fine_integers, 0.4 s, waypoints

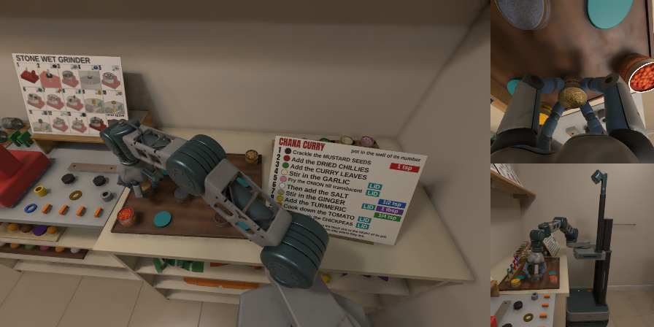R 462 577 916, 9 13 -99, -30 95 9, 47, tips 0 -32 158, 33 0 158, 0 34 158, -33 0 158. Base. Head 5 48. Camera 19 170 1566, 67 6 -74, 9 -100 0
46245,57736,91623,-4515,29975,1694,4711,0,-3246,15784,3320,0,15792,0,3365,15781,-3310,0,15780,0,0,0,888,8369

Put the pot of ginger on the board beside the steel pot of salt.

46263,57764,93328,-4515,29969,1694,3034,0,-1646,15084,1020,0,14692,0,1065,14681,-1010,0,14680,4,2,2,867,8362
